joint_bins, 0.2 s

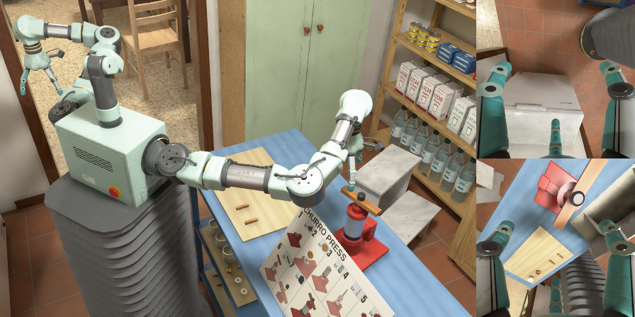R joints 123 83 -100 85 -149 149 -38, 362 -595 329, 0 1 -100, -94 35 1, 142, tips 0 -79 147, 70 40 146, -70 41 147. L joints 106 15 69 110 26 125 97, 223 561 349, 0 0 -100, 0 -100 0, 142, tips 0 82 147, 71 -41 147, -71 -41 147. Torso joints 447. Base. Camera -704 -867 1246, 66 40 -64, 51 -86 -1

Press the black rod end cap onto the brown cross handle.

119 123 136 141 139 122 152 255 128 125 128 128 128 128 128 128 128 128 128 128 128 128 128 128 255 128 128 128 128 128 128 128 128 128 128 128 128 128
